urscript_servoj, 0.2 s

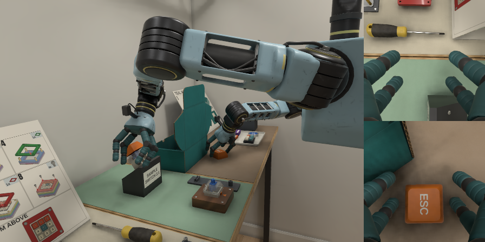R joints 50 34 -73 111 -158 96 0, 503 -133 29, 53 -22 -82, -38 -93 0, 66, tips 19 -42 131, 19 41 131, -19 41 131, -19 -42 131. L joints 111 43 -123 93 -94 101 58, 481 351 145, -14 56 -82, 97 24 0, 57, tips 19 36 131, 19 -36 131, -19 -36 131, -19 36 131. Torso joints 714. Base. Camera -34 744 378, 63 -75 -21, -77 -63 -5
servoj([0.8749, 0.5882, -1.2780, 1.9389, -2.7574, 1.6704, -0.0009]) # right
rq_move(104) # right
set_thumb([0.019, -0.042, 0.131]) # right
set_index([0.019, 0.041, 0.131]) # right
set_middle([-0.019, 0.041, 0.131]) # right
set_ring([-0.019, -0.042, 0.131]) # right
servoj([1.9449, 0.7562, -2.1481, 1.6285, -1.6331, 1.7711, 1.0142]) # left
rq_move(126) # left
set_thumb([0.019, 0.036, 0.131]) # left
set_index([0.019, -0.036, 0.131]) # left
set_middle([-0.019, -0.036, 0.131]) # left
set_ring([-0.019, 0.036, 0.131]) # left
set_torso([0.714])
set_base([0.000, 0.000, 0.0000])

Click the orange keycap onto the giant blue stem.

rq_move(152) # right
set_thumb([0.019, -0.030, 0.131]) # right
set_index([0.019, 0.030, 0.131]) # right
set_middle([-0.019, 0.030, 0.131]) # right
set_ring([-0.019, -0.030, 0.131]) # right
rq_move(124) # left
set_thumb([0.019, 0.037, 0.131]) # left
set_index([0.019, -0.037, 0.131]) # left
set_middle([-0.019, -0.037, 0.131]) # left
